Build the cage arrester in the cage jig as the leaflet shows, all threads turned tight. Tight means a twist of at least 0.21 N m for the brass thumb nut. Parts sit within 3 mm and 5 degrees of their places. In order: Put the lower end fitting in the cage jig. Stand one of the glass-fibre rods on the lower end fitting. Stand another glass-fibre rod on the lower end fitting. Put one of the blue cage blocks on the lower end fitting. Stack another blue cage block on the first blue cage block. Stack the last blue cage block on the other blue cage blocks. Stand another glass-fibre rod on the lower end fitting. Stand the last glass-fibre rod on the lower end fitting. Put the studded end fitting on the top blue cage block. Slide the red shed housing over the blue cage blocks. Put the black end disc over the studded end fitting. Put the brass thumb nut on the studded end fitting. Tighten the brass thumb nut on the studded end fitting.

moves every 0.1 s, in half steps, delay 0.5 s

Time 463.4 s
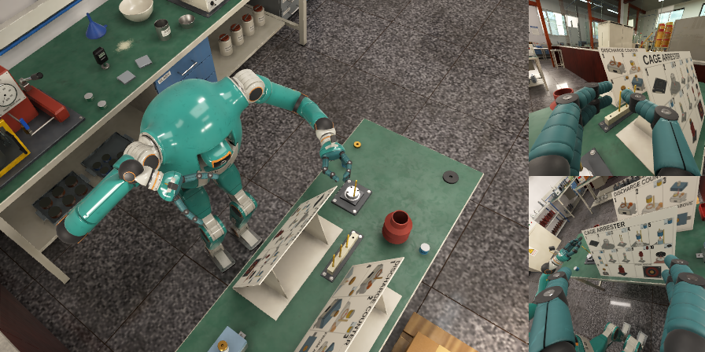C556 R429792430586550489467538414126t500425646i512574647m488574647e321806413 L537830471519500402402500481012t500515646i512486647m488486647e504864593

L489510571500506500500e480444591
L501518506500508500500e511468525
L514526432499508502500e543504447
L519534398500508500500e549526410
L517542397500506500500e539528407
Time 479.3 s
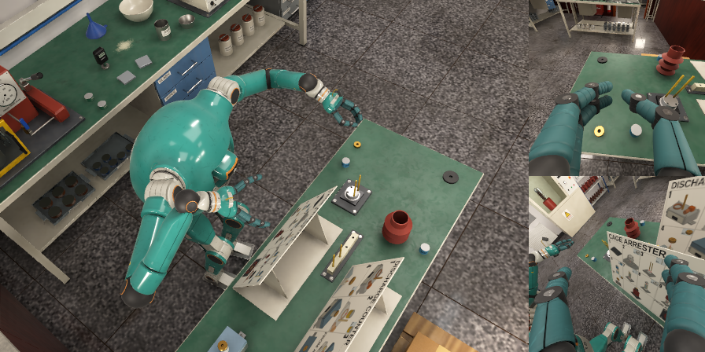C556 R470792426581550530511538408126t500425646i512574647m488574647e383806361 L557831539577544454449499414012t500515645i512486646m488486647e470847614

L506482544505482511500
L506488533505486509500
L503492519503492505500
L502496508
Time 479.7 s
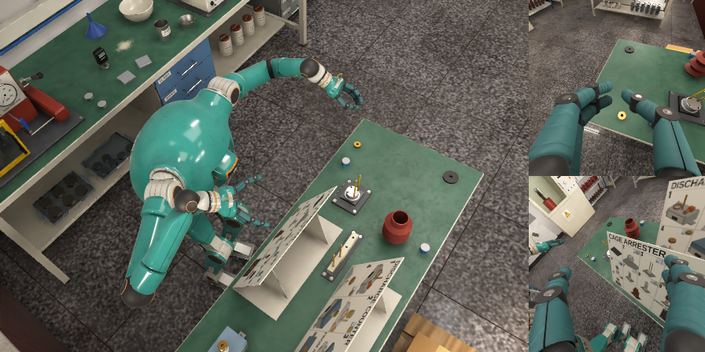C556 R470792426581550530511538408126t500425646i512574647m488574647e383805361 L559826556578557474468500405012t500515645i512486646m488486647e474836618

hold
hold
hold
B500500495
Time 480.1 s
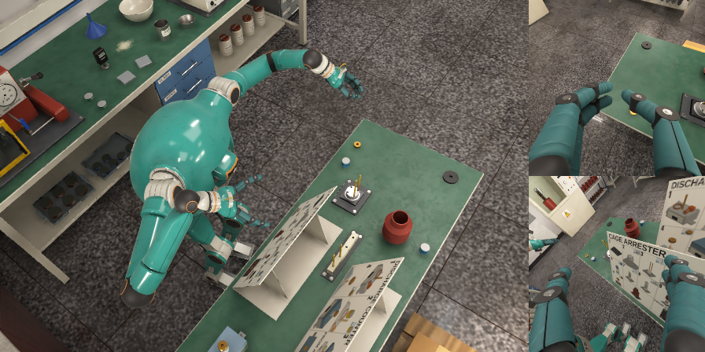C556 R470792426581550530511538408126t500425646i512574647m488574647e383806361 L560822565575564484479500402012t500515645i512486646m488486647e476829620

B499500481
B499500463
B499500449
B498501442
B498501443
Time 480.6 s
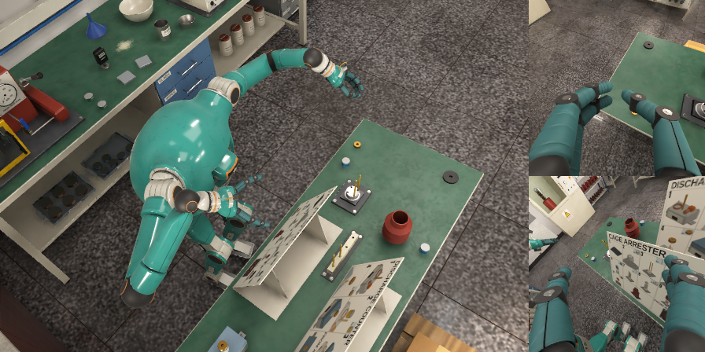C556 R470792426581550530511538408126t500425646i512574647m488574647e383806361 L560822565575564485480500402012t500515645i512486646m488486647e476828620

B498500453
B499500470
B500500487
hold
